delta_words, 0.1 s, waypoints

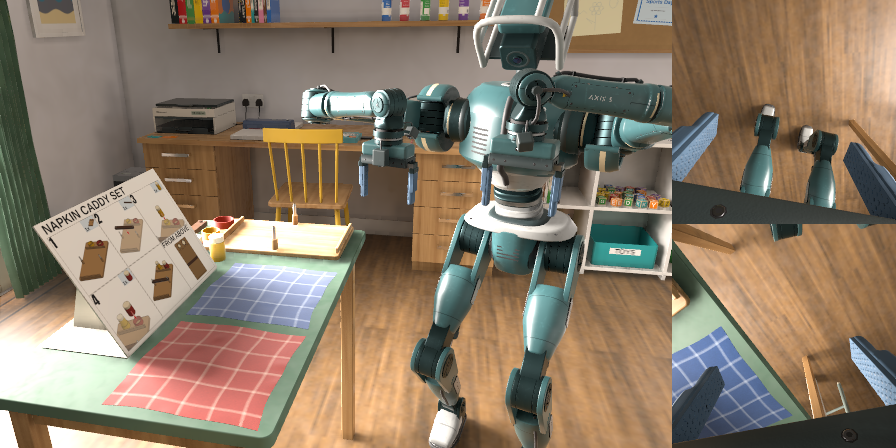R 114 381 1211, 0 100 0, 84 0 -54, 110. L 332 322 958, 0 100 0, -84 0 54, 110. Base. Camera 611, 0 35 94, 100 1 0

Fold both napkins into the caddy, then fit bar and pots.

R right 0 L right 0 tipaway 0 B564524433
